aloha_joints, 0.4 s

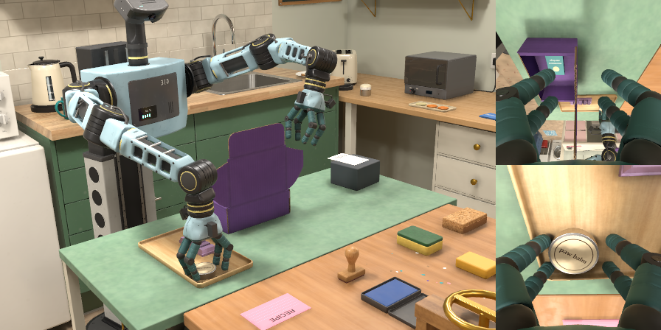R joints 89 27 -116 39 -71 71 112, 634 -326 20, 5 -1 -100, 23 97 0, 60, tips 19 -38 131, 19 38 131, -19 38 131, -19 -38 131. L joints 113 21 -117 53 -42 84 12, 590 121 221, -8 -33 -94, 97 -23 0, 50, tips 19 33 131, 19 -33 131, -19 -33 131, -19 33 131. Torso joints 646. Base. Camera 1486 -1147 653, -62 72 -31, 76 65 -4
[1.967, 0.361, -2.050, 0.924, -0.739, 1.463, 0.210, 0.45, 0.019, 0.033, 0.131, 0.019, -0.033, 0.131, -0.019, -0.033, 0.131, -0.019, 0.033, 0.131, 1.559, 0.478, -2.018, 0.674, -1.234, 1.236, 1.958, 0.53, 0.019, -0.038, 0.131, 0.019, 0.038, 0.131, -0.019, 0.038, 0.131, -0.019, -0.038, 0.131, 0.646, 0.000, 0.000, 0.000]

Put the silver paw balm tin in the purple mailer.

[1.967, 0.361, -2.050, 0.924, -0.740, 1.463, 0.210, 0.45, 0.019, 0.033, 0.131, 0.019, -0.033, 0.132, -0.019, -0.033, 0.132, -0.019, 0.033, 0.132, 1.565, 0.487, -2.021, 0.695, -1.237, 1.234, 1.970, 0.54, 0.019, -0.038, 0.131, 0.019, 0.038, 0.131, -0.019, 0.039, 0.131, -0.019, -0.039, 0.131, 0.646, 0.000, 0.000, 0.000]
